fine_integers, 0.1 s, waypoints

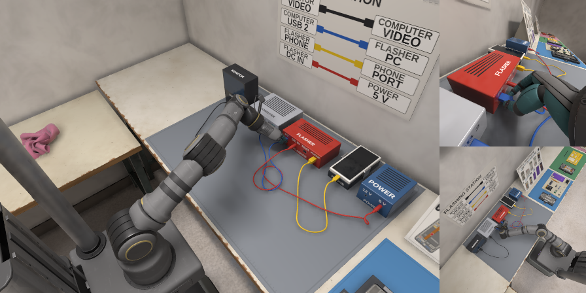R 648 86 41, 55 -1 -83, -3 -100 0, 3, tips 13 29 104, 14 51 105, 6 38 53. Base. Camera 82 -457 796, 35 62 -70, 81 -58 -11
64818,8605,4067,30030,-425,9012,297,1282,2874,10356,1376,5069,10514,554,3794,5279,0,0,0

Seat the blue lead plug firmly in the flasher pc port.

64578,8596,4043,29983,-697,9007,0,1836,5622,8991,1878,2112,8901,553,3798,5273,1,-69,-1
